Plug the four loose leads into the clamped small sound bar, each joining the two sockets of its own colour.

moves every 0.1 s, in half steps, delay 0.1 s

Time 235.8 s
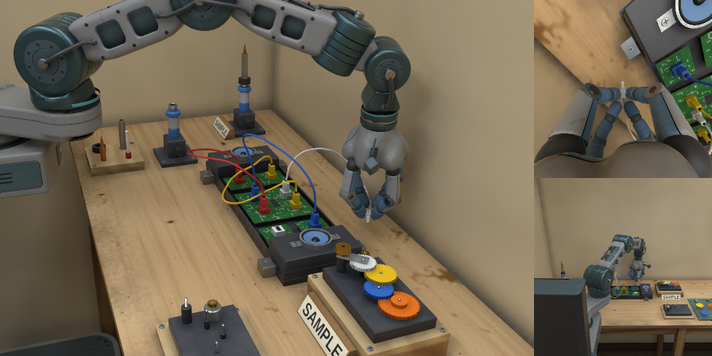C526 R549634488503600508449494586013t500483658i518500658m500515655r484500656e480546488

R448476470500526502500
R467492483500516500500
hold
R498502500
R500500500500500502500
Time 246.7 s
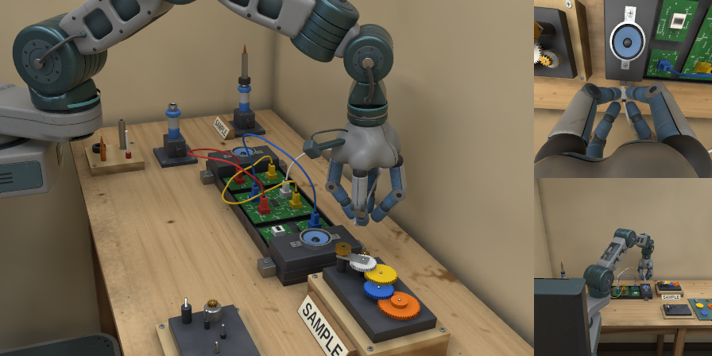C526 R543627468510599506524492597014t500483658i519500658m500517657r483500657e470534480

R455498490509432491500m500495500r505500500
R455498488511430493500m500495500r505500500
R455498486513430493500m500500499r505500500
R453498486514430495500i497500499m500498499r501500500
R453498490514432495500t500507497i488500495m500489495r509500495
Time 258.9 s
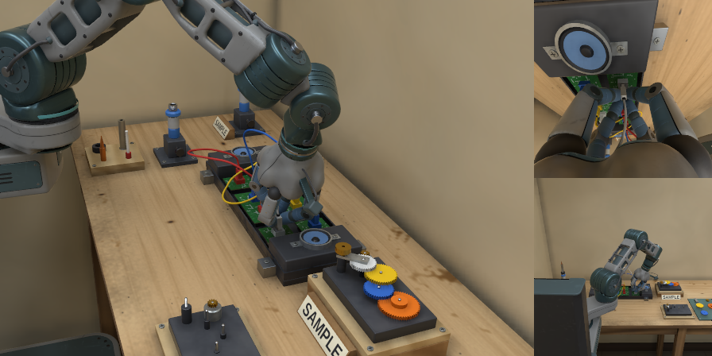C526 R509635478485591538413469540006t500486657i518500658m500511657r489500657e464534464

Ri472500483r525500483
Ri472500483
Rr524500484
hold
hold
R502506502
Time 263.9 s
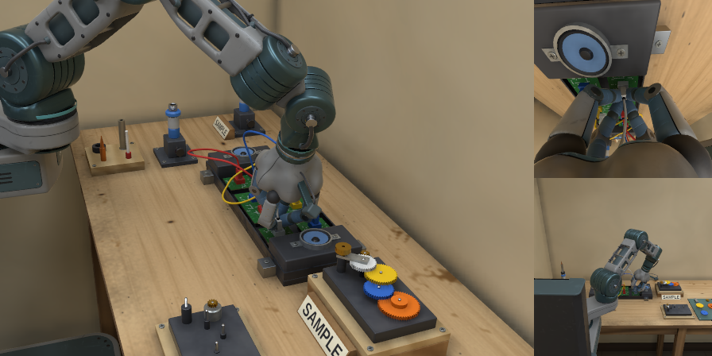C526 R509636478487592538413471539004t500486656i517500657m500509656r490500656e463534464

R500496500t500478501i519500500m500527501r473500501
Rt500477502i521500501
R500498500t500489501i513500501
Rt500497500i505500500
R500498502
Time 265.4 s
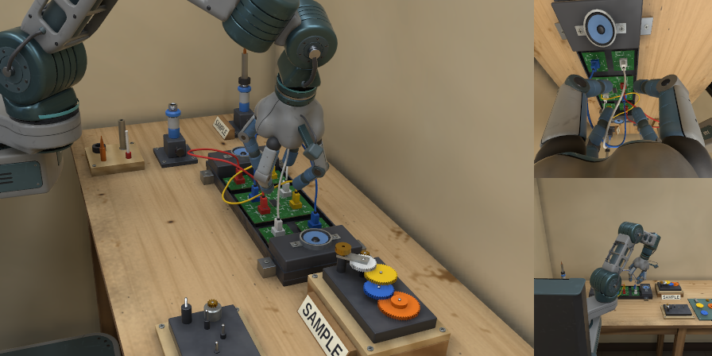C526 R509614478490594532412476541054t500464657i536500657m500536657r464500657e455523469

hold
hold
hold
R502474500496500500500t500488500i512500500m500512500r488500500
R504448498492500497500t500487500i513500500m500513500
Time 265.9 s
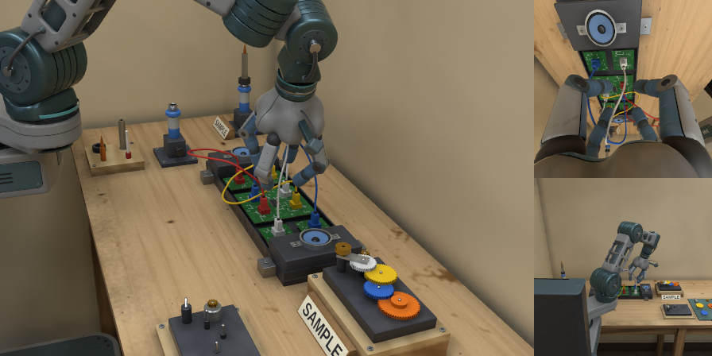C526 R509614478489594532412476541054t500463657i537500658m500536657r463500657e455523469

R506424499486500495500i511500500
R506416499484500495500r495500500
R508410501484500495500
R506412499484500497500
R504426498486498497500
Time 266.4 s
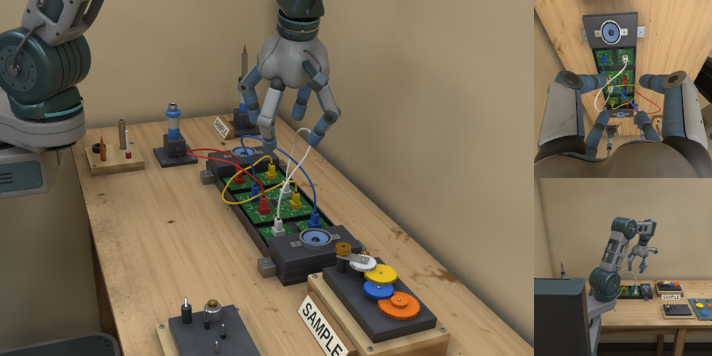C526 R511591477494598519411486544079t500451657i549500658m500549657r451500657e448517476

R506440499490498497500
R502464498494500499500e524510520
R500488500e517508511
R498500502500500502500e506506503
Re500502500
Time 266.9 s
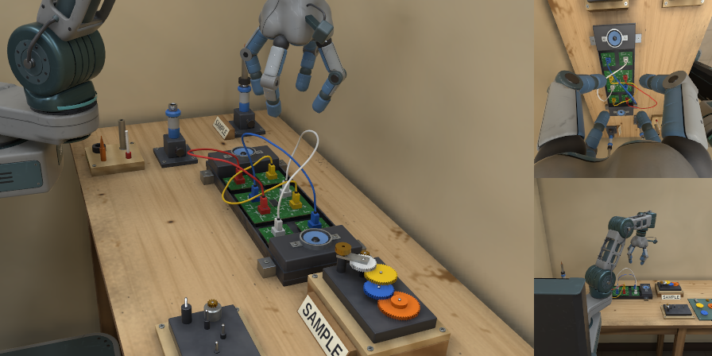C526 R512582477496599513411490544079t500451657i549500658m500549657r451500657e451518479

hold
hold
R500502500500500500500
hold
hold
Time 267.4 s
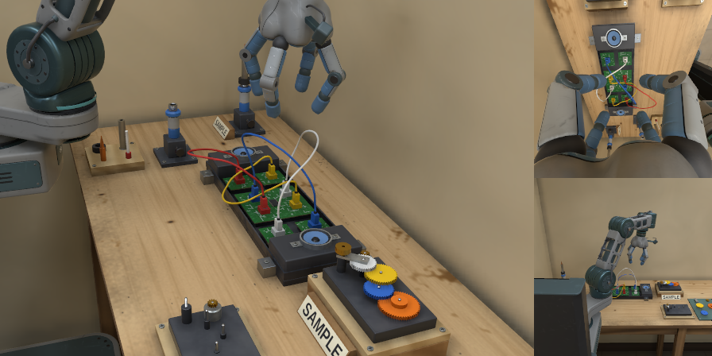C526 R512582477495599513411490544079t500451657i549500658m500549657r451500657e451517479

hold
hold
hold
hold
hold
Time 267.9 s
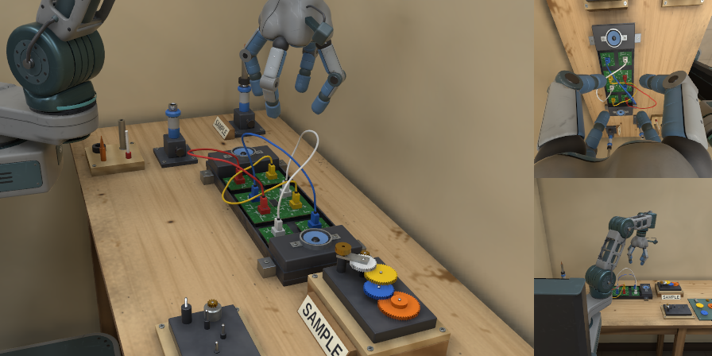C526 R512582477495599513411490544079t500451657i549500658m500549657r451500657e451517479

hold
hold
hold
hold
hold
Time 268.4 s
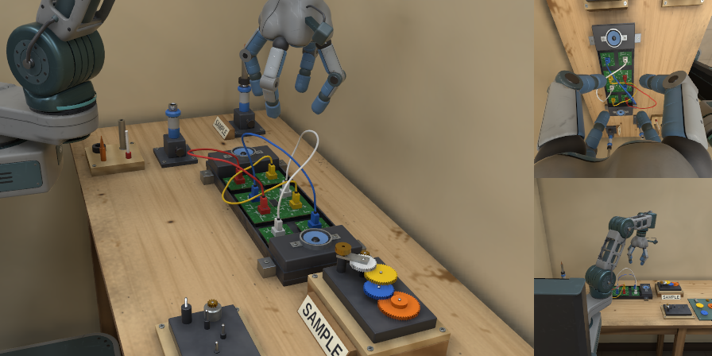C526 R512582477495599513411490544079t500451657i549500658m500549657r451500657e451517479

done
